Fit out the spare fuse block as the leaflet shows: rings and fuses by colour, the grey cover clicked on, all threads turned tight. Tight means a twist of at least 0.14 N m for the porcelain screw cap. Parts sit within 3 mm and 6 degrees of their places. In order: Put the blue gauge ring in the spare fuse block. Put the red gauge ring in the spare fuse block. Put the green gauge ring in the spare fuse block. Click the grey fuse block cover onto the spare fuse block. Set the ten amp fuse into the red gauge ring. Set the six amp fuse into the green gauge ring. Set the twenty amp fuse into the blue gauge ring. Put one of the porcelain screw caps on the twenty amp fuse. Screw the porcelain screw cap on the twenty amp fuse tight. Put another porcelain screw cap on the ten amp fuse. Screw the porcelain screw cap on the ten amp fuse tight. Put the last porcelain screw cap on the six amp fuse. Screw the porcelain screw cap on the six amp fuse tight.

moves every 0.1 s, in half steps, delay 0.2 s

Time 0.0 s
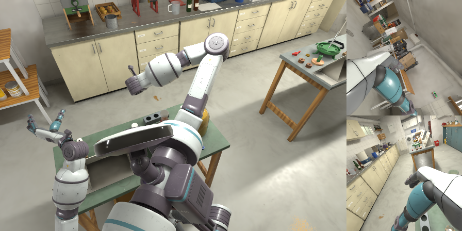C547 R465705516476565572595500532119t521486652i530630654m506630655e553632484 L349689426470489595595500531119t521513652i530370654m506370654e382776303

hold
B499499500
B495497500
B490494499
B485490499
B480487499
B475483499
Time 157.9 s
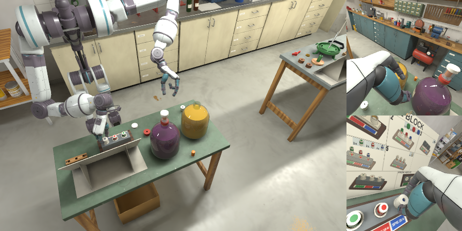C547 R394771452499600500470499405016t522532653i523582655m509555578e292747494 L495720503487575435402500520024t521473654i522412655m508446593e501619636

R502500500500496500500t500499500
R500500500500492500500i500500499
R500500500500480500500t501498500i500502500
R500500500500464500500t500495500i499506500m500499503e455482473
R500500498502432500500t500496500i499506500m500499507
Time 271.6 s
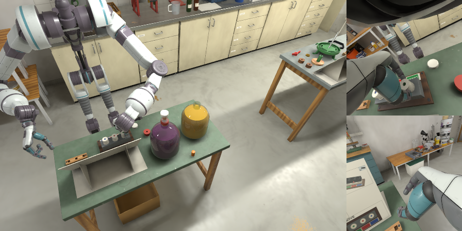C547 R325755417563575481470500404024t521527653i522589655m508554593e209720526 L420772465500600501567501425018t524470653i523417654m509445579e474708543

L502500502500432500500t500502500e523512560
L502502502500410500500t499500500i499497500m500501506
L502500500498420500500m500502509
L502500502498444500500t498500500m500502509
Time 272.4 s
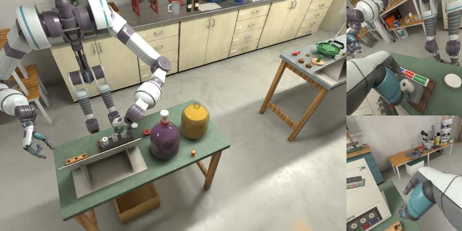C547 R325755417563575481470500404024t521527653i522589655m508554593e209720526 L420772465500600501599500486022t522472653i522412654m509447590e480712561

L500500500m500500502
hold
Lt500498500i500503500
L500500500498500498500t500496500i500504500
Li501504500
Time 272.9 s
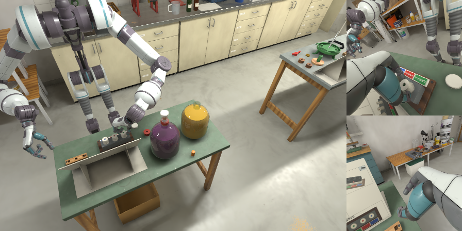C547 R325755417563575481470500404024t521527653i522589655m508554593e209720526 L420772465499600501599501485023t522472653i522412655m509446593e480712561

L500500502500502498500i501504500
Lt500503500i501504500
L500500500500502500500i500504500
Lt500497500i500502500
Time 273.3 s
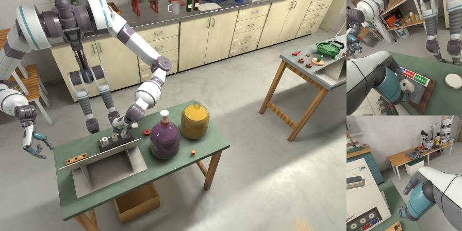C547 R325755417563575481470500404024t521527653i522589655m508554593e209720526 L420772465500600500599500485018t521469653i523417655m509446593e480712561

Lt501487498i501510497m500500497
L502500500500502500500t502479495i503518494m500501496
Lt502478494i503521493m500501496
L500500500500508500500i503522493m500500496
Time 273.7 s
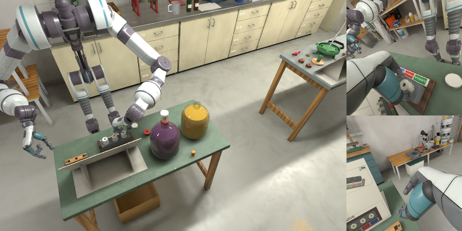C547 R325755417563575481470500404024t521527653i522589655m508554593e209720526 L420772465500600500599500484016t522469653i523419655m509446592e480712561

L500498500500520500500m500500496
L500498498500530500500m500500496
L500500498502534500500m500500496
L500500498502534500500
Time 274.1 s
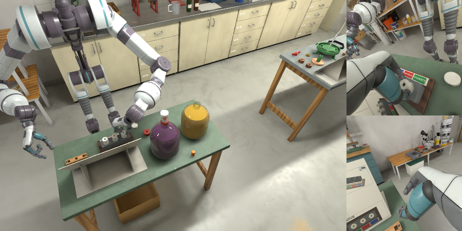C547 R325755417563575481470500404024t521527653i522589655m508554593e209720526 L420772465500600499597500475014t523467653i523419654m509446586e479711557

L498500498500534498500t497479494m500500496
L498500500500530498500
L500500500500524500500
L500500498502516500500t494479494i504522493m500499498
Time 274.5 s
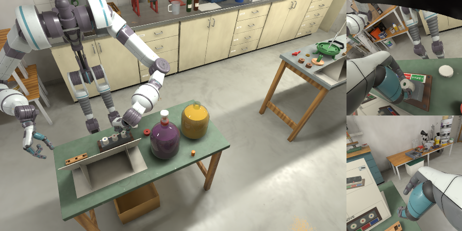C547 R325755417563575481470500404024t521527653i522589655m508554593e209720526 L420772465500600499590500455014t527467653i523419654m509446582e478710552

L498500498502510498500
L498500498500506498500
L498500498500504500500t493480494m500499499
hold
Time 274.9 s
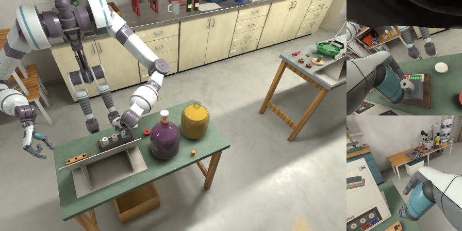C547 R325755417563575481470500404024t521527653i522589655m508554593e209720526 L420772465500600500584500445014t527466653i523419654m509445579e477709549

hold
Lt496490498i502512497
L500500500500500500500t501500500i500501500
L500500500500498500500t500501500i500499500
L500500500500496500500
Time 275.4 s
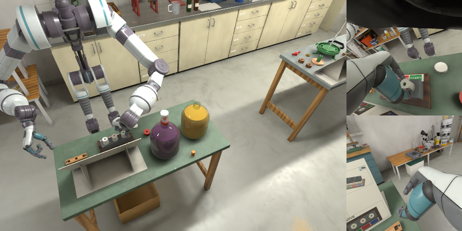C547 R325755417563575481470500404024t521527653i522589655m508554593e209720526 L420772465500600500583500444016t527467653i523419654m509444578e476709549

L500500500500494500500t499500500i500499500
L500500500500494500500t499501500
L500500500500494500500t499503500i499497500
L500500500500494500500t499503500
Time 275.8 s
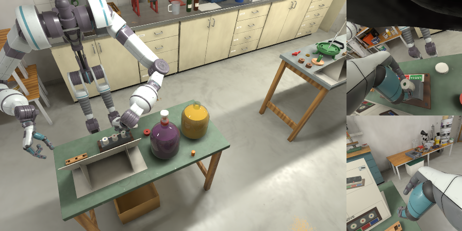C547 R325755417563575481470500404024t521527653i522589655m508554593e209720526 L420772465500600500585500448019t527469653i523417655m509444578e477710550

Lt499502500i500497500m500501503
Lt497501500i500498500m500502508
Lt496501500i500498500m500502509
Lt496501500m500501509
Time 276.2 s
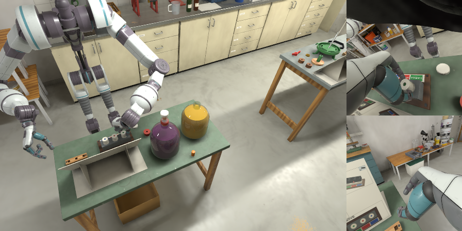C547 R325755417563575481470500404024t521527653i522589655m508554593e209720526 L420772465500600500587500450022t527472653i522413655m509445580e477710550

L500498500500498500500t497502500i499498500m500499506
L500484500500490500500t498505500i499495500m499499504
L500468500500478500500e518488517
L500456500500472500500
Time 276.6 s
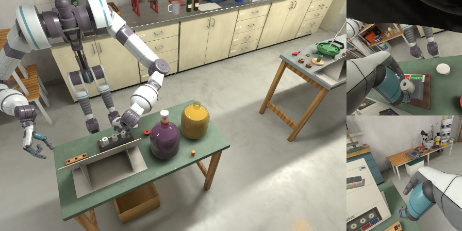C547 R325755417563575481470500404024t521527653i522589655m508554593e209720526 L420772465500600500587500451025t522473653i522411655m509446591e477710550

L500458502500468500500m500500501
L498476500498452502500
L500492500498432500500
L502500502500412500500
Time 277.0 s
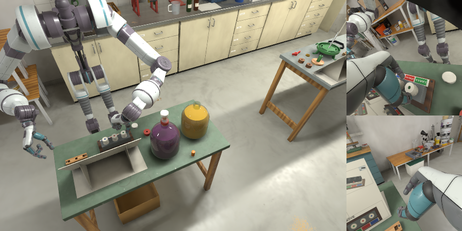C547 R325755417563575481470500404024t521527653i522589655m508554593e209720526 L419764465501600500595499470030t521477653i522407655m508446592e480708555

L502500502498400502500
L500500502497398503500
L500500502496402501500
L500500500498406500500
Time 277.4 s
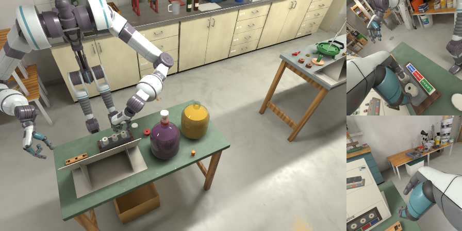C547 R325755417563575481471500404024t521527653i522589655m508554593e209720526 L420764465501600501595499532031t521477653i522407655m508446593e484710570

L500502500496408501500
L498502500496406501500
L498500500496406499500
L498498500498412498500
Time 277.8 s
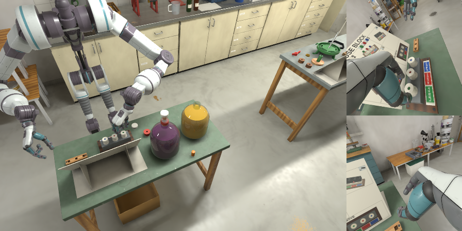C547 R325755417563575481471500404024t521527653i522589655m508554593e209720526 L420764465500600501554499584031t521477653i522407655m508446593e484714585

L500500500498432498500
L505496505498452500500
L518482517495462505500
L531468528494464510500
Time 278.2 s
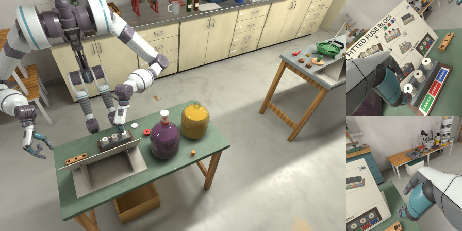C547 R325755417563575481471500404024t521527653i522589655m508554593e209720526 L420763465498600500502500600031t521477653i522407655m508446593e474725592

L534462535493466514500
L534460534491468514500
L534462534491468514500
L534462532493466514500
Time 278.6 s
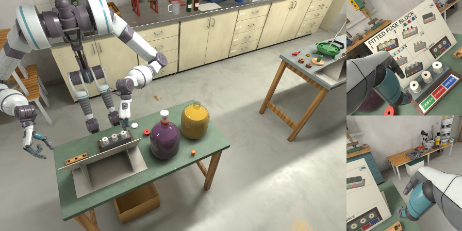C547 R325755417563575481471500404024t521527653i522589655m508554593e209720526 L425757470490599495477503597031t521477653i522407655m508446593e472727600

L534462534493466516500
L532462534493468516500
L532462534493468516500
L532462534493466516500
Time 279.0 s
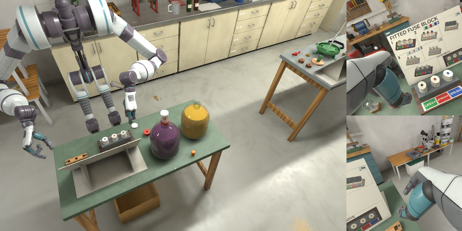C547 R325755417563575481471500404024t521527653i522589655m508554593e209720526 L432747477480597484452505588031t521477653i522407655m508446593e471727614

L532464534493466516500
L532464532493466514500
L532462532493466514500
L527468529494472511500
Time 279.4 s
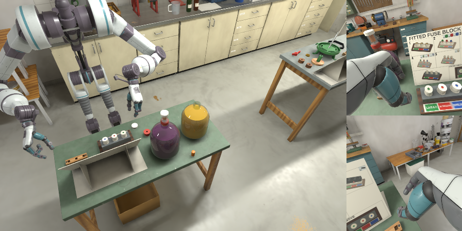C547 R325755417563575481471500404024t521527653i522589655m508554593e209720526 L438740483475593475434503575031t521477653i522407655m508446593e469726621

L514482517497484507500
hold
hold
hold
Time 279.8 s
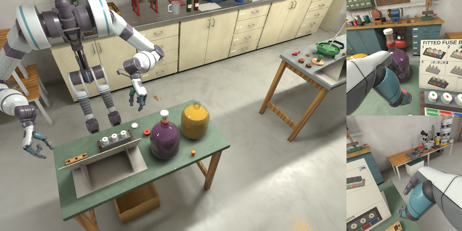C547 R325755417563575481471500404024t521527653i522589655m508554593e209720526 L442735488473590467423500563031t521477653i522407655m508446593e466727627

hold
hold
hold
hold
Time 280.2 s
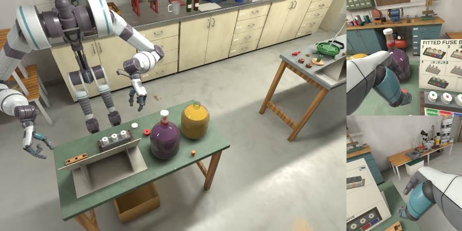C547 R325755417563575481470500404024t521527653i522589655m508554593e209720526 L442735487473591467423500564031t521477653i522407655m508446593e466728627

hold
hold
hold
hold
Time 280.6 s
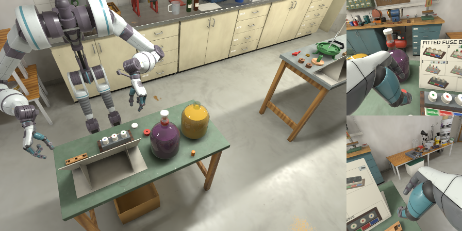C547 R325755417563575481470500404024t521527653i522589655m508554593e209720526 L442735487473591467423500564031t521477653i522407655m508446593e466728627

hold
hold
hold
hold
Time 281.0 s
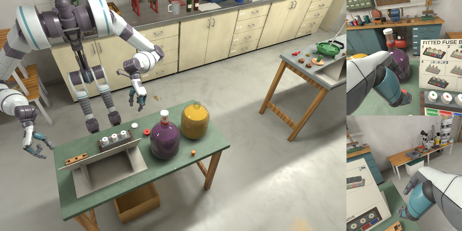C547 R325755417563575481470500404024t521527653i522589655m508554593e209720526 L442735487473591467423500564031t521477653i522407655m508446593e466728627

done
